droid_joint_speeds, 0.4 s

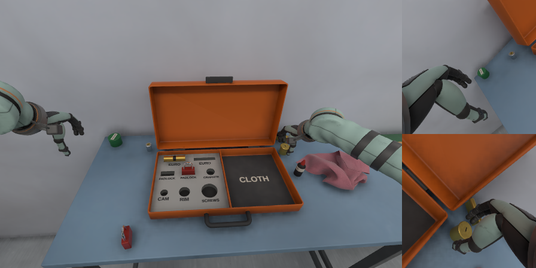R joints 57 65 -46 86 74 -65 53, 631 -341 33, 5 0 -100, 100 1 5, 49, tips 12 9 105, 18 70 105, 3 70 105. L joints 81 86 -65 113 88 -72 74, 550 300 160, 6 0 -100, -100 1 -6, 60, tips 13 -3 105, 18 -76 106, 3 -76 106. Torso joints 220. Base. Camera 165 -6 493, 77 -6 -64, -6 -100 1

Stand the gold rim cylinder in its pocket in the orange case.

[0.00, -0.01, 0.00, -0.01, -0.01, 0.01, 0.00, 0.50, 0.000, 0.015, 0.000, -0.001, -0.011, 0.000, 0.000, -0.011, 0.000, 0.00, 0.00, 0.00, 0.00, 0.00, 0.00, 0.00, 0.26, 0.000, 0.000, 0.000, 0.000, 0.000, 0.000, 0.000, 0.000, 0.000, 0.000, 0.000, 0.000, 0.000]
